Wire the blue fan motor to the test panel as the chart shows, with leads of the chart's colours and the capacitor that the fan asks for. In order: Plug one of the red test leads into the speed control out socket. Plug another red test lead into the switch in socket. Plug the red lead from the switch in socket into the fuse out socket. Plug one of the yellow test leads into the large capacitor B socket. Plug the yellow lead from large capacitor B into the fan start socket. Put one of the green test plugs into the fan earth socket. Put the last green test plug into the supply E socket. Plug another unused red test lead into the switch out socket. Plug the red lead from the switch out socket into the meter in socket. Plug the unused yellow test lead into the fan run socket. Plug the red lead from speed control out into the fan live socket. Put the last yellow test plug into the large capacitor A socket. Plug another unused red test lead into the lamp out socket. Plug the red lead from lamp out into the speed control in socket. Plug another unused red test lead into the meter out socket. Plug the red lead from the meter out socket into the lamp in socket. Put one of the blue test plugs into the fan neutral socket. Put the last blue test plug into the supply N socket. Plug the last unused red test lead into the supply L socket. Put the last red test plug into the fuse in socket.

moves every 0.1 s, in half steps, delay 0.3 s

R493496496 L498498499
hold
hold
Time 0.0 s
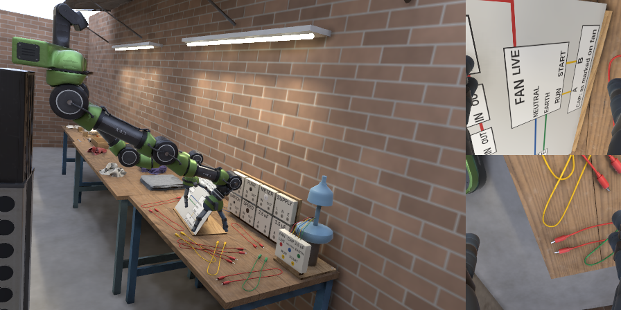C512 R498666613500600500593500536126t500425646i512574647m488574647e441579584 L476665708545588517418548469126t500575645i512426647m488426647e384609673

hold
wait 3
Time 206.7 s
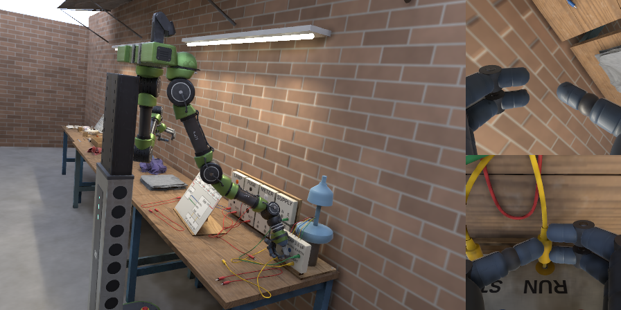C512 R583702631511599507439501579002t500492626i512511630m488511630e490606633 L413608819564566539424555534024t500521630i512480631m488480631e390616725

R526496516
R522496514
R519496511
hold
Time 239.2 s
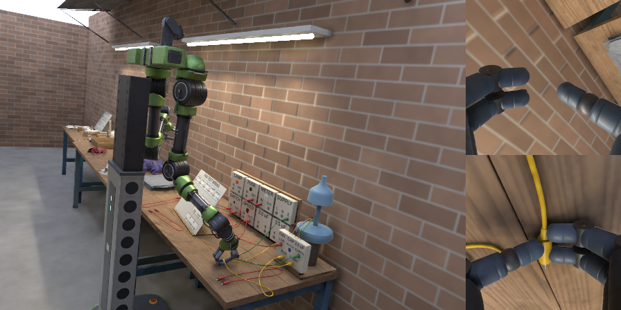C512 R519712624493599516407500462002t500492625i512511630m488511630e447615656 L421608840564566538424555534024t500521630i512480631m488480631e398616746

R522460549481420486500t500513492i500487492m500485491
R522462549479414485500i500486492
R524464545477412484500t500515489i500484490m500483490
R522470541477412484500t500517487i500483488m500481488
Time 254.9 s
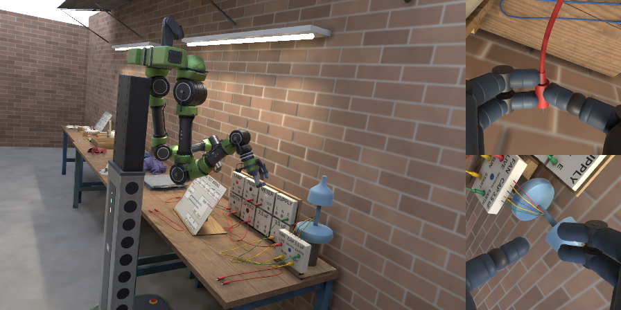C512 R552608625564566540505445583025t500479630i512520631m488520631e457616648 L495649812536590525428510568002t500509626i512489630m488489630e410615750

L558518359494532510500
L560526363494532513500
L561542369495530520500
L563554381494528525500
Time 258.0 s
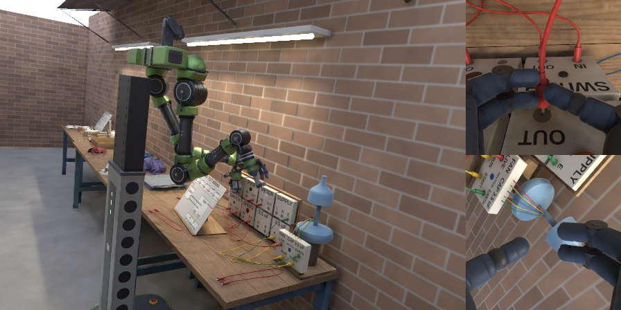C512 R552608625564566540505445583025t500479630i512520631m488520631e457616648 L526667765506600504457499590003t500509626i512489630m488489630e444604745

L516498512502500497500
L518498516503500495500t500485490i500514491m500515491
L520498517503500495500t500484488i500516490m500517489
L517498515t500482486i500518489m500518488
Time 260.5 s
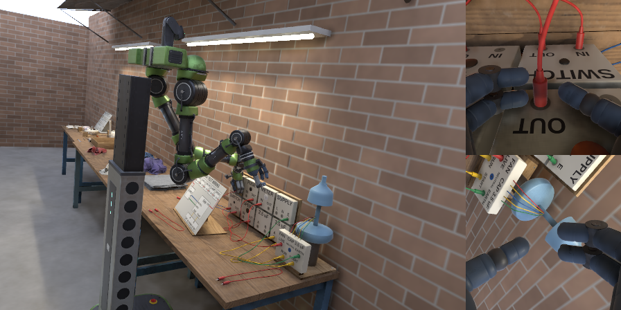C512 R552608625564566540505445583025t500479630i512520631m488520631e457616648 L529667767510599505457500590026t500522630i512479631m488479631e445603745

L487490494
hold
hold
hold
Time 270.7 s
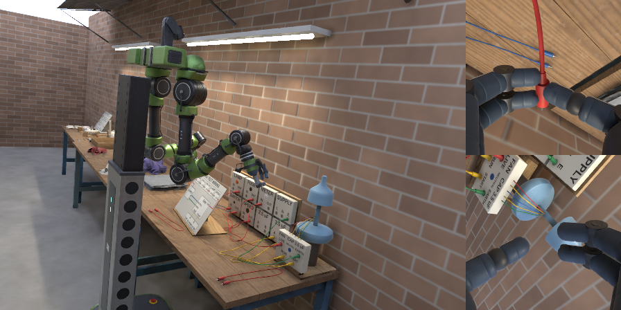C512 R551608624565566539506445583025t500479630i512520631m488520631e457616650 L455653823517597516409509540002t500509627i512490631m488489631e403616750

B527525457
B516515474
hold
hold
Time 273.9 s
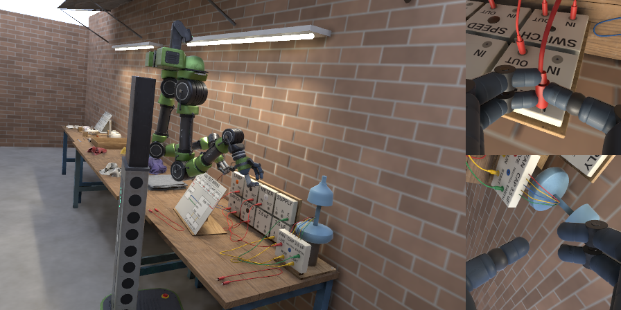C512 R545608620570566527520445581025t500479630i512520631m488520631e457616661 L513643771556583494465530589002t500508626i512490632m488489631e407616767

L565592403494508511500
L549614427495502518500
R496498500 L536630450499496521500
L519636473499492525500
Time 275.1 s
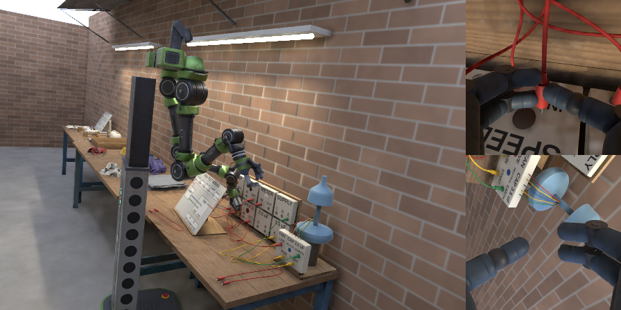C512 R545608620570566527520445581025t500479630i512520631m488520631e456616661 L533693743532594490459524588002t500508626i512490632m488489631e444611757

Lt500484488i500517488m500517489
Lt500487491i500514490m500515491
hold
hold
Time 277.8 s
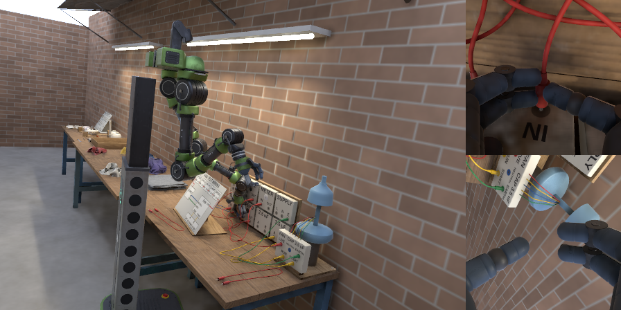C512 R545608620570566527520445581025t500479630i512520631m488520631e456616661 L539701748517598491453516586002t500508626i512490631m488489631e463602755

L518494513501498496500
L515494512
hold
hold
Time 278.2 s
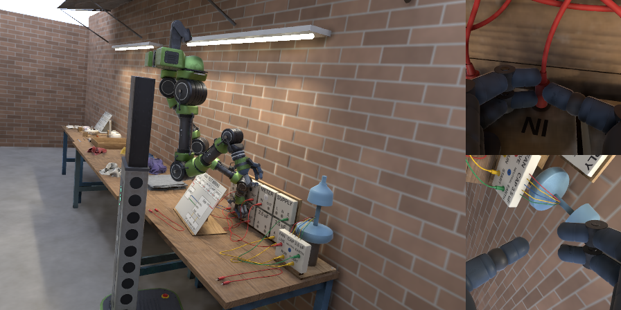C512 R545608620570566527520445581025t500479630i512520631m488520631e456616661 L540701750518598491453516587002t500508626i512490631m488489631e466601755

hold
L504496506t500484488i500517488m500518488
L499498502t500495496i500507494m500508494
L497498501t500508502i500495498m500496498
Lt500513503i500490499m500491499
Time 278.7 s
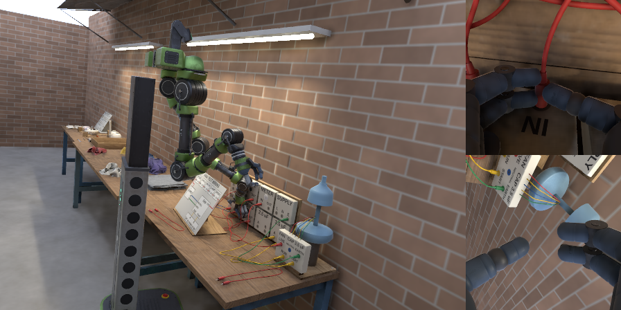C512 R545608620570566527520445581025t500479630i512520631m488520631e456616661 L540701750518598491453516587002t500508626i512490631m488489631e466601755

Lt500514504i500489500m500491500
L496498500t500509503i500491501
L489494496t500503501i500497500m500498500
L484490492t500499500
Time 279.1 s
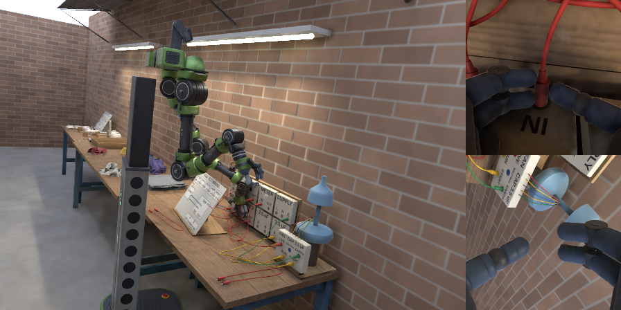C512 R546608621570566527520445581025t500479630i512520631m488520631e457616661 L541701750518598492452516586020t500519629i512482630m488482630e465601755

L476484491t500499500i500502500
L474480490
L479482494i500501500
hold
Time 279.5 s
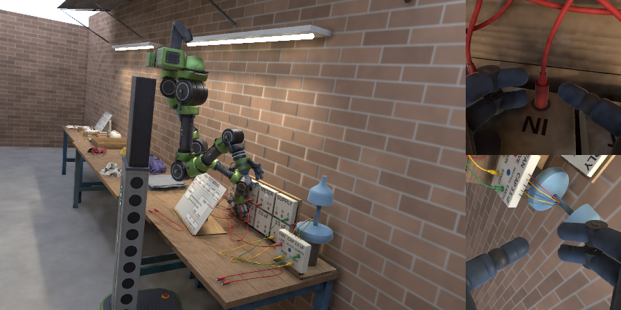C512 R545608620570566527520445581025t500479630i512520631m488520631e456616661 L539700749518598492452516586025t500521630i512479630m488480630e462603755

hold
hold
hold
R510504512500494500500 L495494492498502495500
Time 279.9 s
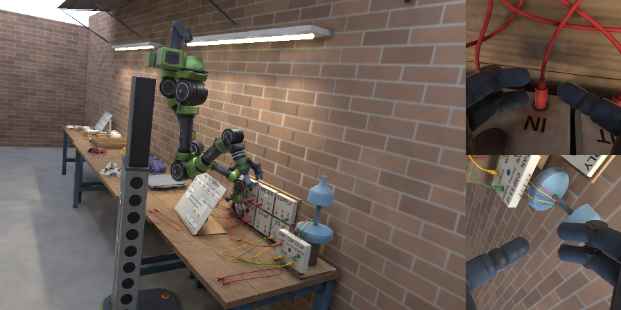C512 R545608620570566527520445581025t500479630i512520631m488520631e456616661 L536698748518598491452516586025t500521630i512480631m488480630e457605756

R522510532497488501500 L489486483495504490500
R527518575495476502500 L483470477492508482500
R522524615493466502500 L480452473490508477500
R514526644493458502500 L481432478487508472500
R505526656493454502500 L480416484485508471500
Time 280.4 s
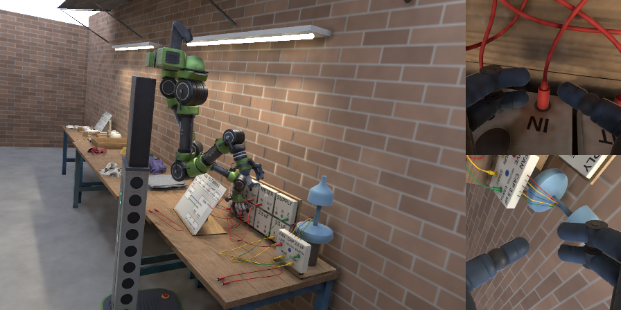C512 R548609623569566530517446582025t500479630i512520631m488520631e457616661 L536697746521597490454519587025t500521630i512480631m488480630e452608756

R495526659493452502500 L485398488485506471500
R486528660493452502500 L491384490484506470500
R476528658493450502500 L497368501484506470500
R467526654492448499500 L499358513484506468500
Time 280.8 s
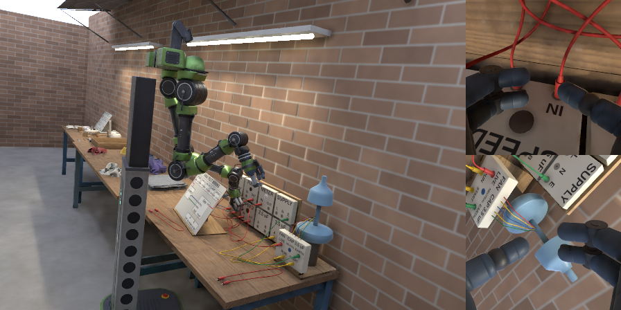C512 R550614646560569541499449586025t500479630i512520631m488520631e450616664 L533686742535592482462532587025t500521630i512480631m488480630e437613760

R456526650492448499500 L498348529484506468500
R448524647491448496500 L488346543486504469500
R440524642491448496500 L472350562487502472500
R437522639491446495500 L453360578490502475500
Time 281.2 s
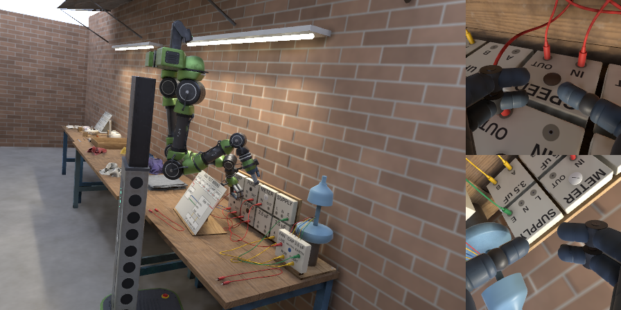C512 R547618669547571551478453586025t500479630i512520631m488520631e444615664 L533667742547584474470543585025t500521630i512480631m488480630e428615762

R433522633491446495500 L433380599492500482500
R429522629492446493500 L415400611494496487500
R428520627493446491500 L403428619496492494500
R427518624493446491500 L395454618497488501500
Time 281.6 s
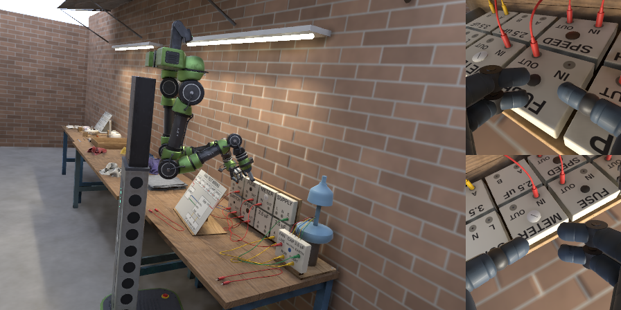C512 R537623695530574560450459576025t500479630i512520631m488520631e436614657 L529640752561572466481554582025t500521630i512480631m488480630e415616766

R423518623493446489500 L392480615495484507500
R422518622494446487500 L392498611496480511500
R417516623497444486500 L399508607493478512500
R417514623497446486500 L405510603493474512500
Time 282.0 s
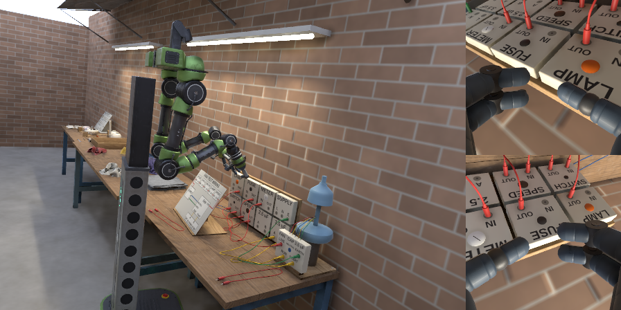C512 R525627716515576563427466559025t500479630i512520631m488520631e437614651 L514628772564569467479557579025t500521630i512480631m488480630e402615763

R425512606498452489500 L414506602495472509500
R440510584500462489500 L422500603495470507500
R463506552 L429492608497470503500
R480502524 L434486612497468501500
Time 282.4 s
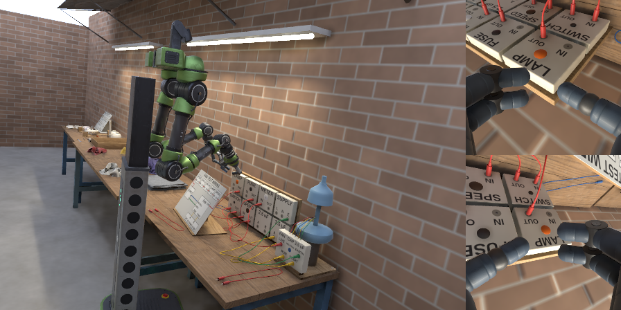C512 R512629737502578563410474535025t500479630i512520631m488520631e443614648 L497629789564572472466559573025t500521630i512480631m488480630e397614756

R493500508500496500500 L437478621501466498500
L438470628506466496500
L440462636508466495500
L442456641511466493500
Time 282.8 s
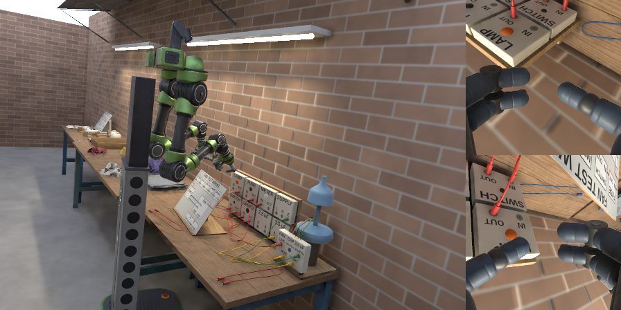C512 R506631746497578563405477523025t500479630i512520631m488520631e445615649 L486627807567572482453560565025t500521630i512480631m488480630e402614752

L442450641514466492500
L437446639515468493500
L427442631517468496500
L415444617517468496500
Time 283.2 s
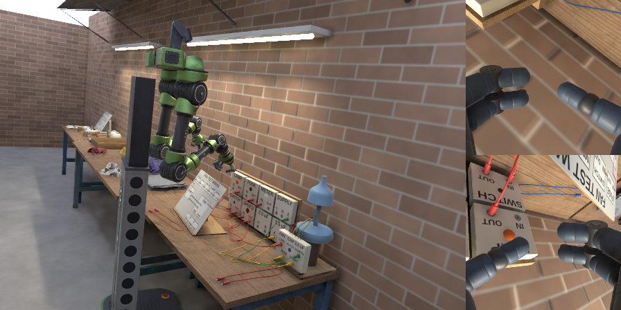C512 R506631746496578562405477523025t500479630i512520631m488520631e445615649 L476621830572570498444559558025t500521630i512480631m488480630e411615757

L413452587514470497500
L422464558510476497500
L447478527506484500500
hold
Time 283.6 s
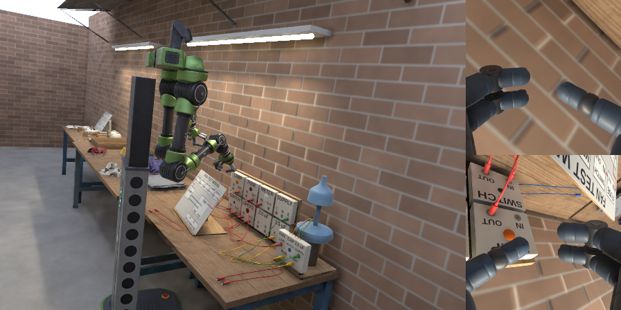C512 R506631746496578562405477523025t500479630i512520631m488520631e445615649 L464612852573567517436557552025t500521630i512480631m488480630e416616767

L489496500502496501500
hold
hold
hold
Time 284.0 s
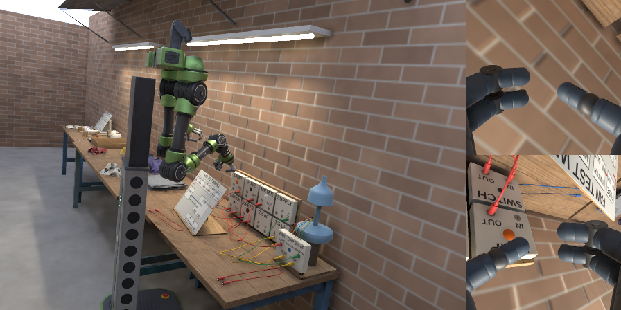C512 R506631746496578562405477523025t500479630i512520631m488520631e445615649 L456609857571566525432555548025t500521630i512480631m488480630e416616769

hold
L499498497
L500498496
hold
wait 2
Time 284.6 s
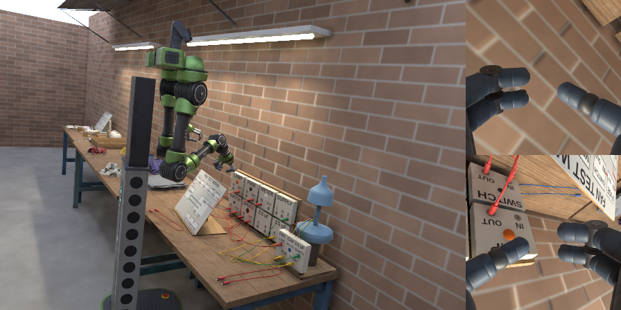C512 R506631746496578562405477523025t500479630i512520631m488520631e445615649 L456609857571566526432555548025t500521630i512480631m488480630e416616768

L499498497
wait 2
B498501503
B493502512
B485504525
B477505539
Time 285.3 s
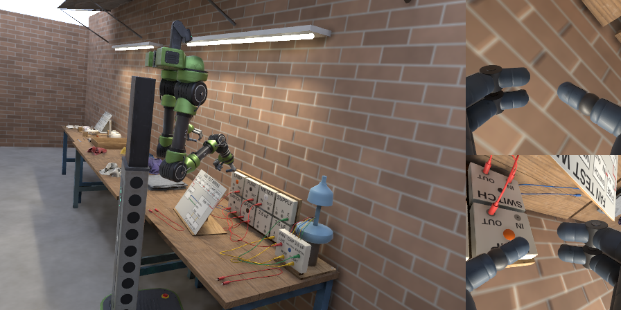C512 R505631746496578562405477523025t500479630i512520631m488520631e445615649 L456609857571566526431555547025t500521630i512480631m488480630e415616768

R490496498501500498500 B470507551
B464508561
B459509568
B456510574
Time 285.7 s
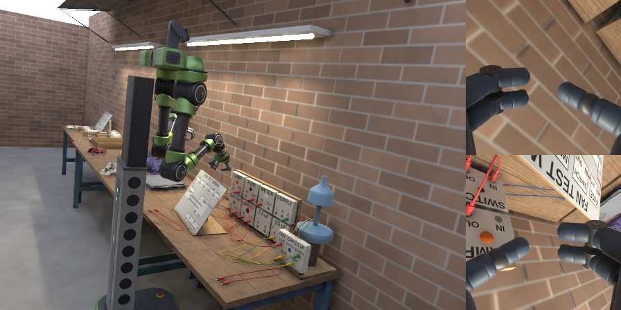C512 R493631754489578562404477513025t500479630i512520631m488520631e442614651 L432609859568566533427555540025t500521630i512480631m488480630e400616766

B455510577
B454510578
B455509576
B458509572
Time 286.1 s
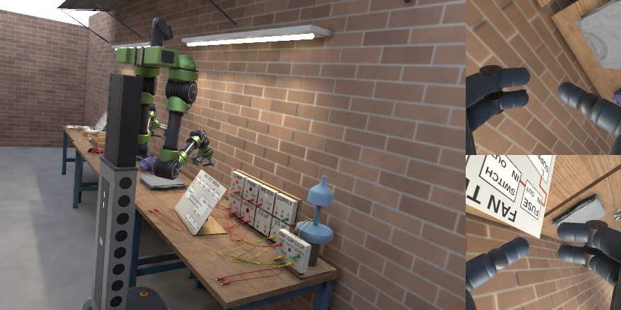C512 R466630764479578559403477495025t500479630i512520631m488520631e437614653 L387609857561566545421555526025t500521630i512480631m488480630e378616761

B462508565
B467507556
B474506545
B481505533
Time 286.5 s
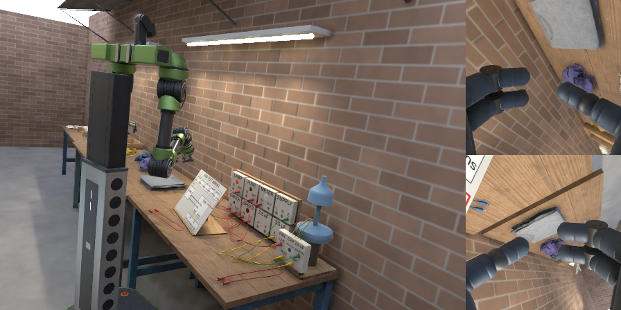C512 R431630770465578552407477472025t500479630i512520631m488520631e428615656 L332609841549566558417555507025t500521630i512480631m488480630e343616745

B489503519
hold
hold
hold
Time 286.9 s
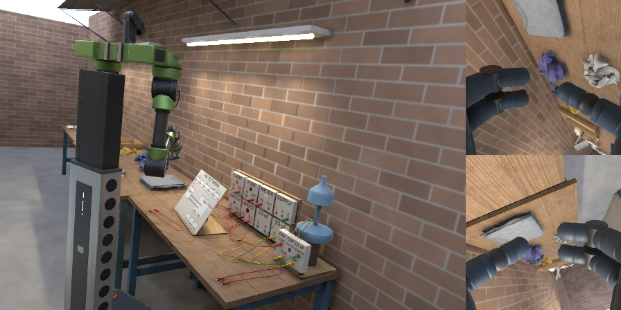C512 R415630770460578548410478462025t500479630i512520631m488520631e424615656 L310608830542565563417556498025t500521630i512480631m488480630e330616735

hold
hold
hold
hold
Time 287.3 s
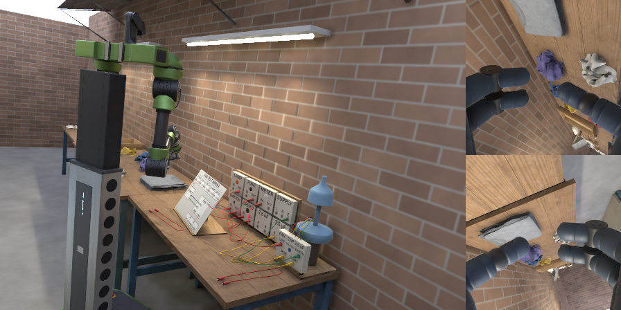C512 R417631771460578548410477463025t500479630i512520631m488520631e424615656 L311609831542566562417555498025t500521630i512480631m488480630e330616736

hold
hold
R493528497495496496500
R483560496492490491500
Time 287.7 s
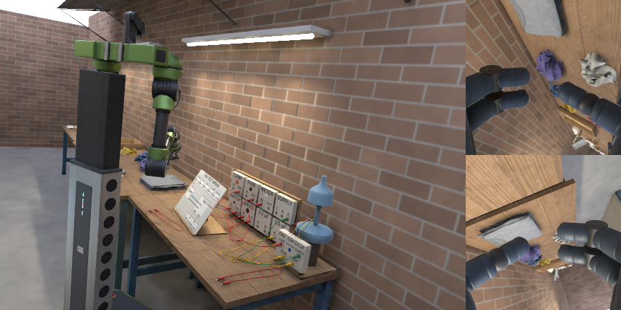C512 R416630770460578548410477462025t500479630i512520631m488520631e424615656 L310609831542566563417555498025t500521630i512480631m488480630e330616735

R471604495486482485500
R465634494481476479500
R463654495481472474500
R466662496481470472500
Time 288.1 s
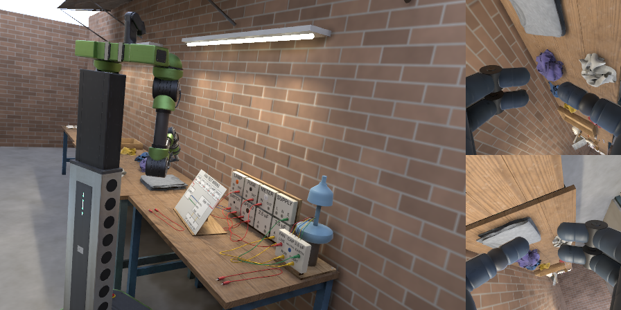C512 R414639770461581543411479459025t500479630i512520631m488520631e425615656 L310609831542566562417555498025t500521630i512480631m488480630e330616735

R475664498483468470500
R486666493484468468500
R504662483484472468500
R520654472485476469500
